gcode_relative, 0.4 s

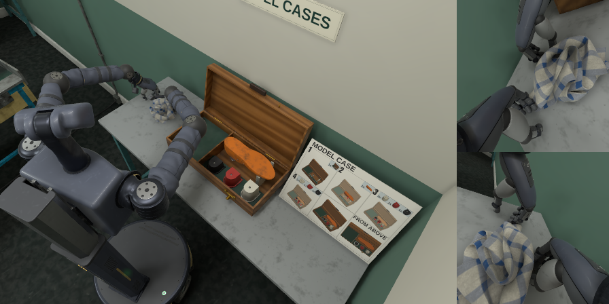R 677 96 16, 2 1 -100, 85 53 2, 11, tips 15 32 125, 21 58 126, 5 58 126, -12 59 122, -28 63 109. L 682 251 19, 0 21 -98, -72 68 15, 29, tips 15 -24 124, 21 -68 125, 4 -69 125, -13 -70 122, -28 -72 109. Base. Camera -206 -612 1122, 54 24 -81, 41 -91 0

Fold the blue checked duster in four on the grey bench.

T1 G91 G1 X0.0 Y0.0 Z0.0 A0.0 B0.0 C0.0 S0.0
T1 M100 (thumb) -0.5 5.4 0.0
T1 M100 (index) 0.0 -8.8 -0.7
T1 M100 (middle) -0.2 -7.8 0.0
T1 M100 (ring) 0.0 -5.8 -0.2
T1 M100 (little) 0.0 -6.5 0.0
T2 G91 G1 X0.0 Y0.0 Z0.0 A0.0 B0.0 C0.0 S31.0
T2 M100 (index) 0.9 -1.0 0.8
